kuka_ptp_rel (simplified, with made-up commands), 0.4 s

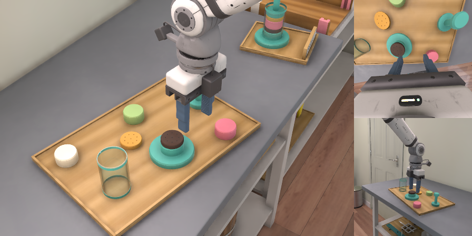R joints -5 20 112 1 48 4, 533 39 84, 1 1 -100, 0 -100 -1, 55. Torso joints 443. Camera 101 543 675, 51 -54 -67, -73 -68 -1

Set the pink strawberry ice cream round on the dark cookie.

PTP_REL {A1 6.38, A2 -0.72, A3 5.01, A4 -0.20, A5 -4.58, A6 -6.24}
GRIP(55.0)
